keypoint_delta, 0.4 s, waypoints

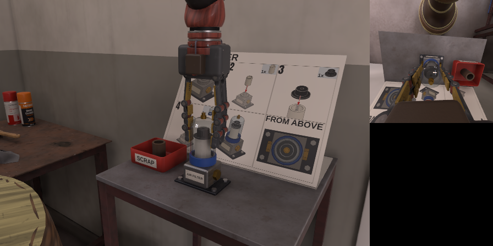R 37 192 562, 0 100 0, -87 0 49, 52. Camera 305, 0 29 96, 100 0 0

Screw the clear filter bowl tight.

R500500500517500519482500482
